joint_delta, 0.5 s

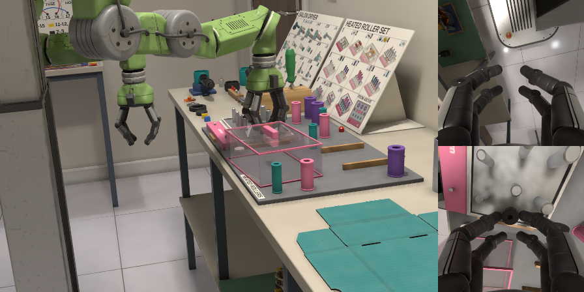R joints -37 -3 73 24 38 -115 60, 456 82 842, 0 0 -100, 97 25 0, 24, tips 18 -21 147, 18 19 147, -18 16 147, -18 -15 146. L joints -15 -67 23 137 143 113 142, 140 183 818, 0 0 -100, -97 26 0, 26, tips 18 21 146, 18 -21 147, -18 -21 146, -18 21 147. Torso joints 716. Base. Camera 51 -1343 1245, 18 94 -29, 98 -21 -6

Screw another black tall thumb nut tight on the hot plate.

R500491507502497505520479t500536480i500452468m500456471r500542472 L499500500500500500501500t500500500i500500500m500500500r500500500 B500500500
